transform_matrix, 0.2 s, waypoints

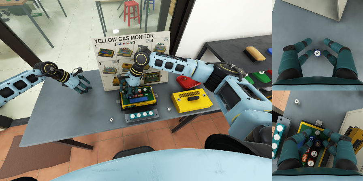R 439 -17 69, -15 42 -89, 94 34 0, 29, tips 19 -23 131, 19 22 131, -19 22 131, -19 -22 131. L 551 214 30, 15 -43 -89, -95 -32 0, 28, tips 19 22 131, 19 -22 131, -19 -22 131, -19 23 131. Base. Head -11 56. Camera 124 -13 550, 55 -11 -83, -19 -98 0
right matrix: -0.308 0.939 -0.154 0.439 0.839 0.345 0.422 -0.017 0.449 0.001 -0.894 0.069; gripper: 0.029; thumb: 0.019 -0.023 0.131; index: 0.019 0.022 0.131; middle: -0.019 0.022 0.131; ring: -0.019 -0.022 0.131
left matrix: 0.287 -0.946 0.147 0.551 -0.842 -0.323 -0.432 0.214 0.456 0.000 -0.890 0.030; gripper: 0.028; thumb: 0.019 0.022 0.131; index: 0.019 -0.022 0.131; middle: -0.019 -0.022 0.131; ring: -0.019 0.023 0.131
base: 0.000 0.000 0.000
head: -0.191 0.978

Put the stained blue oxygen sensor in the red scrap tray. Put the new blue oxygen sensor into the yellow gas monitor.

right index: 0.019 0.023 0.131
left matrix: 0.288 -0.946 0.148 0.551 -0.842 -0.323 -0.431 0.215 0.456 -0.001 -0.890 0.028; index: 0.019 -0.023 0.131
